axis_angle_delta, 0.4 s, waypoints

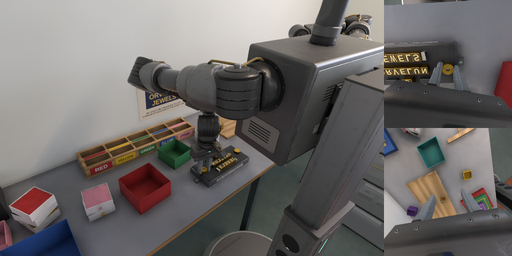R 396 -448 193, 0 0 -100, -100 8 0, 60. L 259 169 47, 0 0 -100, 18 98 0, 26. Base. Camera -267 629 703, 67 -49 -55, -57 -82 4

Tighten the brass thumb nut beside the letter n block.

right position: 0.0 0.0 0.0
left position: 0.0 -0.1 0.0; rotation: 0.00 0.00 -1.00 57.5; gripper: 2.0
base: 0.0 0.0 0.0
